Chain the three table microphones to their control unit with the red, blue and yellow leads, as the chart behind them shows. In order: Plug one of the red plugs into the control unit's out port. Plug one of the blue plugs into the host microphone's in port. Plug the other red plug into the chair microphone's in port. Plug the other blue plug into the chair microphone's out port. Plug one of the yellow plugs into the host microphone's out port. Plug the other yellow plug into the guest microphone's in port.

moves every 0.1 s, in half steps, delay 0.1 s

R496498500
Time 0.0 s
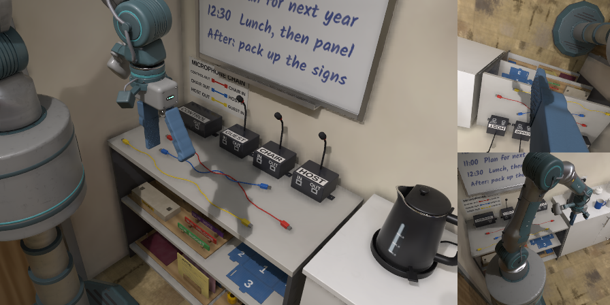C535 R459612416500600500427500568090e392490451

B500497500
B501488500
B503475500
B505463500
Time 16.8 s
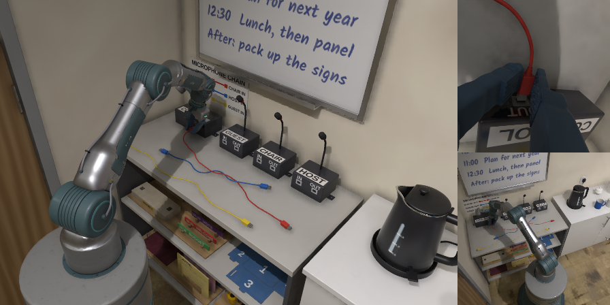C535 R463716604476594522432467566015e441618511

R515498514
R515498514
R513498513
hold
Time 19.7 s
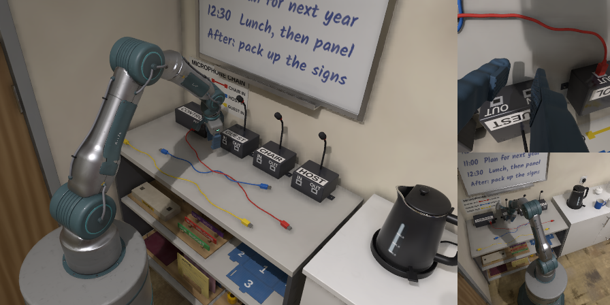C535 R491705562506593536466468589032e440590479

R575500419501536487500
R575500419499536486500
R574498421498536485500
R572500420497536486500
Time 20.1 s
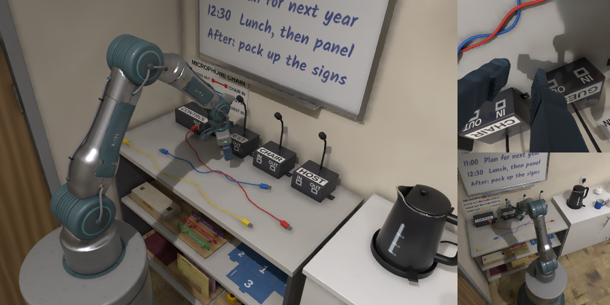C535 R507706545524592532488470595032e441586471

R573500418497536486500
R573502418497534486500
R572506420497532486500
R566514430496524491500
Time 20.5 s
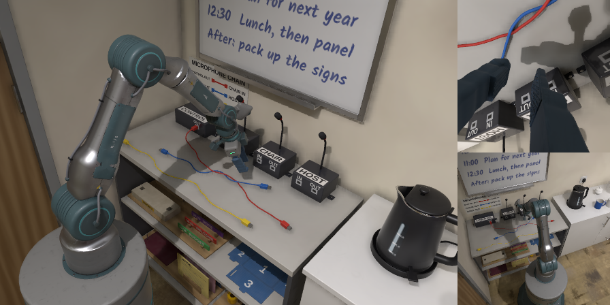C535 R522707528539589523509472595032e444586467

R556520445497514493500
R540522468498508496500
R523518488
R508510498
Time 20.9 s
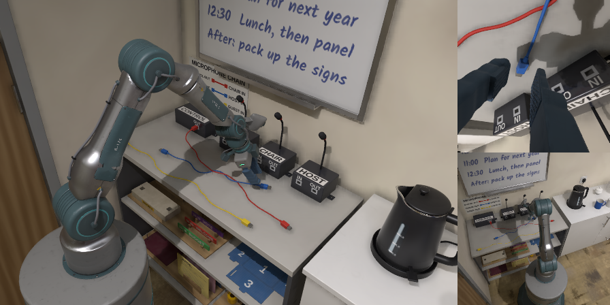C535 R531712520542589519515473595032e450588467

R503500499
hold
hold
hold
hold
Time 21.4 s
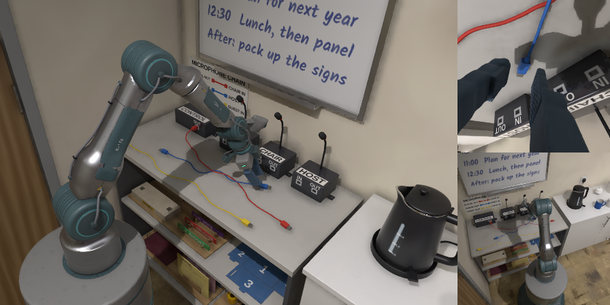C535 R532712520542589519515473595032e450589467

R497498501
R496498502
hold
hold
hold
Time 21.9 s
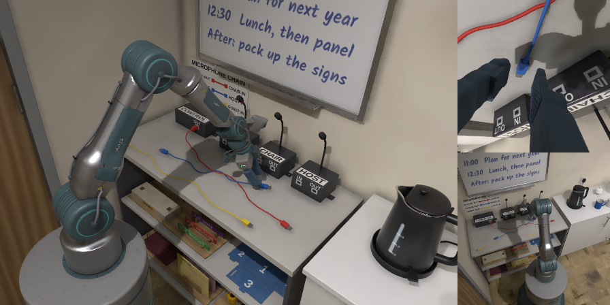C535 R531712520542589519515473595032e450589467

R504508500500500500491
R511522502
R517532503500502500500
R519534504
R514532504501502498500
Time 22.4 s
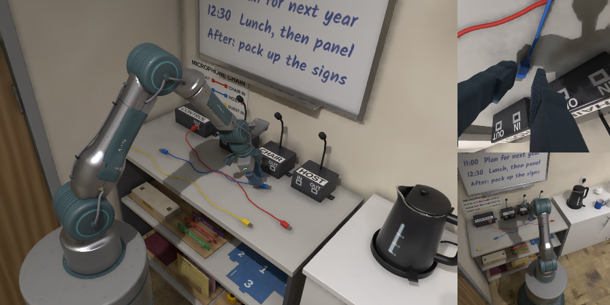C535 R534718521542589518516473595023e455593470

R510526503
R504518500
R501510498500500500500
hold
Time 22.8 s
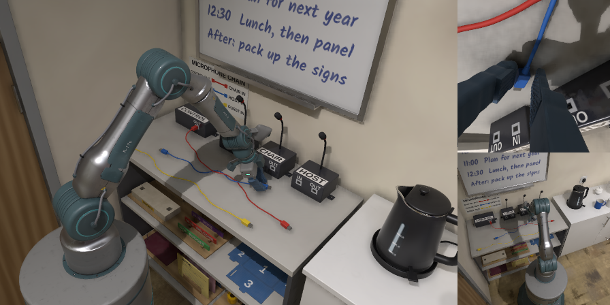C535 R536723522543588518517473595023e458595472

R500504500
hold
hold
R500504500500500500478
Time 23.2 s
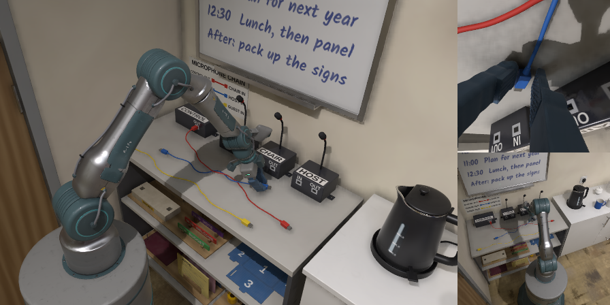C535 R536723522543589518517473595022e458596472

hold
hold
hold
R498494499
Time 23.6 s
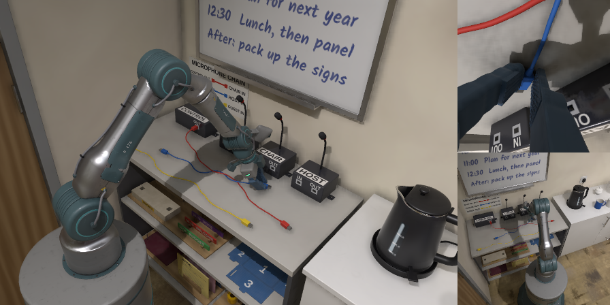C535 R536723522542589517517474595014e458596473

R495482497
R490460485501496498500
R482436468501490498500
R478432459502482501500
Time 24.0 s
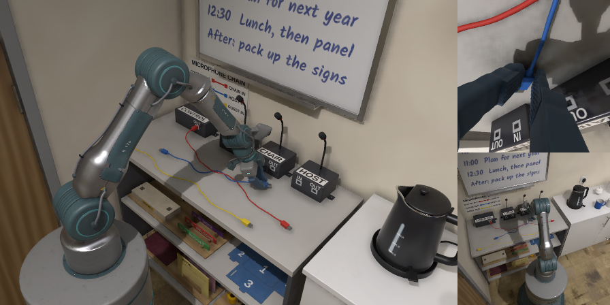C535 R535718520543588519514473595014e453591468

R478444459501476503500
R479458462499472502500
R480462460500470500500
R477462453500468500500
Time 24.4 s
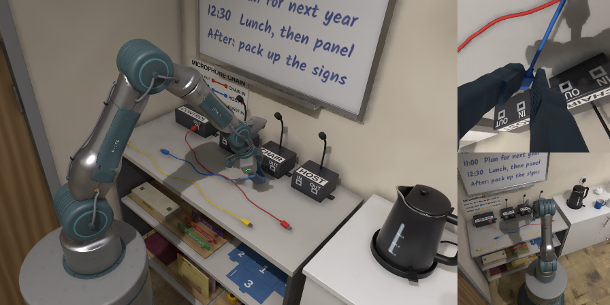C535 R531707511538589527497472596014e447584457

R478462447500466500500
R481464439500462500500
R486466431502458501500
R511486439502454501500
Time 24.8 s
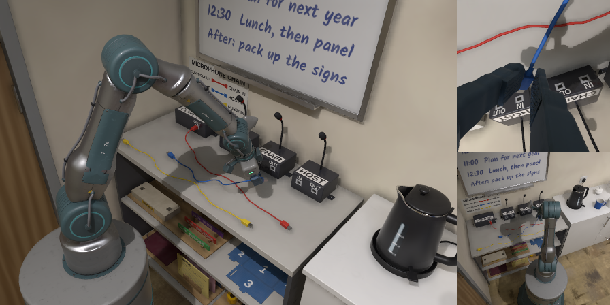C535 R526700499531588536472472592014e441579447

R541514459499454502500
R563536489499454502500
R567544513500454500500
R565544528500456500500
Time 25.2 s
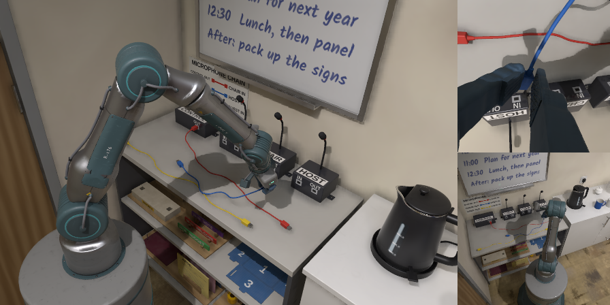C535 R536703493515588545443471577014e458588446

R562542537500460500500
R557536541501470498500
R552532541501482498500
R539520533501492498500
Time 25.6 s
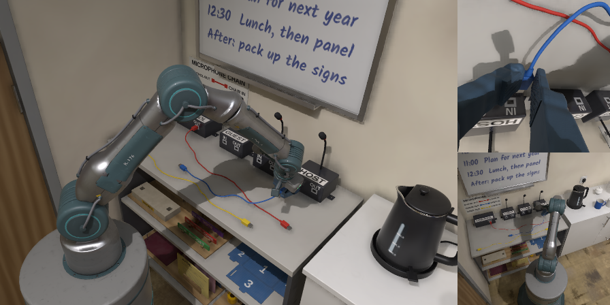C535 R550712501502588547425470559014e475601452

R523510523
R512500512
R504498505
hold
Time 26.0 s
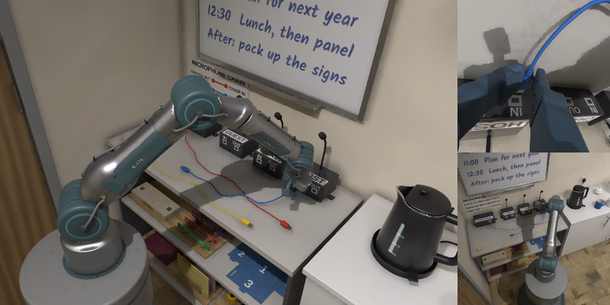C535 R555715505502588548424471557014e478605453

hold
R504496509502498504500
R510496518506496506500
R514498523506496506500
